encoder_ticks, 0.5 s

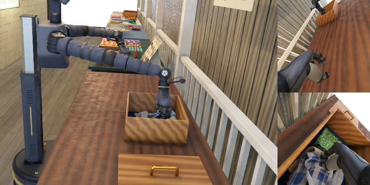R joints 83 28 -111 8 93 -77 82, 656 -536 62, 4 28 -96, -13 -95 -29, 0, tips 14 36 126, 26 48 125, 7 51 127, -10 43 56, -22 42 51. L joints 82 63 -83 100 105 -59 -33, 528 241 154, 0 0 -100, -44 90 0, 23, tips 15 -28 124, 24 -66 125, 6 -65 125, -10 -40 66, -22 -39 60. Torso joints 648. Base. Camera 192 -1923 686, 21 92 -33, 98 -19 8
2991,2368,782,2143,3106,1177,2977,0,14,36,126,26,48,125,7,51,127,-10,43,56,-22,42,51,2980,2765,1106,3185,3246,1381,1676,23,15,-28,124,24,-66,125,6,-65,125,-10,-40,66,-22,-39,60,648,0,0,2048

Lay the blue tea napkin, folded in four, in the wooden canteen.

2981,2344,701,2088,3195,1182,2946,0,18,64,116,21,37,121,5,38,119,-10,43,56,-22,42,51,2981,2765,1107,3184,3247,1380,1676,23,15,-27,124,24,-67,125,6,-65,125,-10,-40,66,-21,-39,60,647,0,0,2048
